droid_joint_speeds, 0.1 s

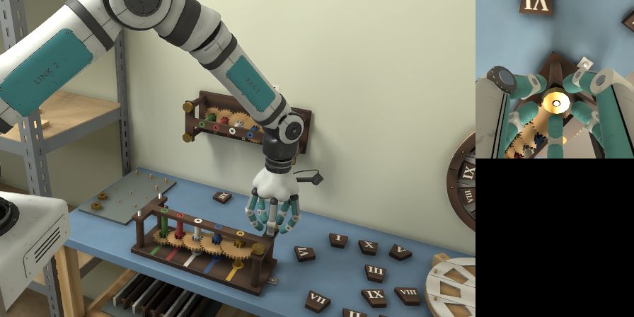R joints 51 44 91 0 45 165, 428 -459 124, 0 0 -100, -81 59 0, 39, tips 0 -28 146, 26 -8 146, 16 23 146, -15 22 146, -26 -8 146. Torso joints 778. Base. Camera -422 -462 688, 90 10 -43, 14 -99 6

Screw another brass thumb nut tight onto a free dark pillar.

[0.00, -0.03, 0.02, 0.01, -0.02, -2.03, 0.75, 0.000, 0.000, 0.000, 0.000, 0.000, 0.000, 0.000, 0.000, 0.000, 0.000, 0.000, 0.000, 0.000, 0.000, 0.000, 0.000, 0.000, 0.000, 0.00]
